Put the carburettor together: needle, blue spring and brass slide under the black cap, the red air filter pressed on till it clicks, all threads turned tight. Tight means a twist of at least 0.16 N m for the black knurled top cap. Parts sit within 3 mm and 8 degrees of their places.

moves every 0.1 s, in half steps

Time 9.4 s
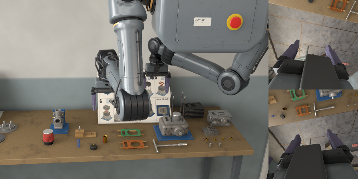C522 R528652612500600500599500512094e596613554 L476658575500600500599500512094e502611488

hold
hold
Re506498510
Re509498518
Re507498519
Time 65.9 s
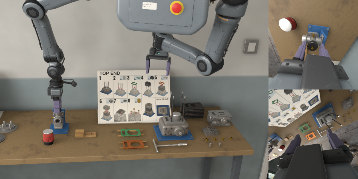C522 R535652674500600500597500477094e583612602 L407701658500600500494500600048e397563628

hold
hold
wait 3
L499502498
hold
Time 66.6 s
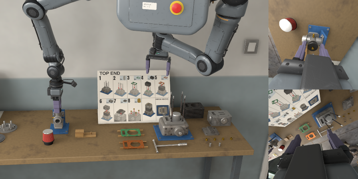C522 R535653674500600500597500477094e583612602 L406701657499600500494500600048e397563627

hold
hold
L500482500500500500532
L498464494
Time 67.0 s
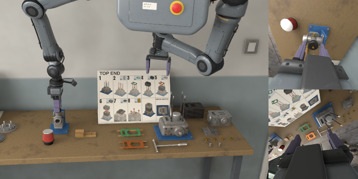C522 R535653674500600500597500477094e583612602 L406699657500600500494500600048e396562627

L491454467500500504500
L488456432499500513500
L483486408498500529500
L478522399498500539500
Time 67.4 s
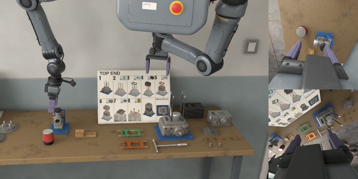C522 R534653674500600500597500477094e583612602 L403693641484599499494500600080e392553624

L482554408498500544500
L481572430498500544500
L488572459499500537500
L492560479500500528500e546582508
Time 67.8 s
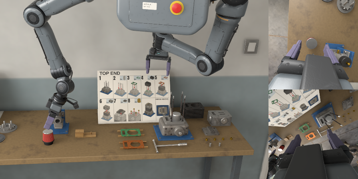C522 R535653674500600500597500477094e583612602 L400708628456590497494500600080e399571623

L495538493498500518500e533554508
L498520501499500509500
hold
hold
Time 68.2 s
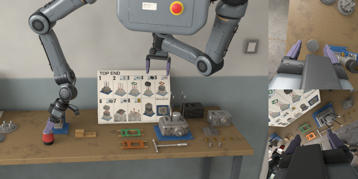C522 R535652674500600500597500477094e583612602 L399712627450587497494500600080e403578624

hold
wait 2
L503514501
L503532503
L503548501
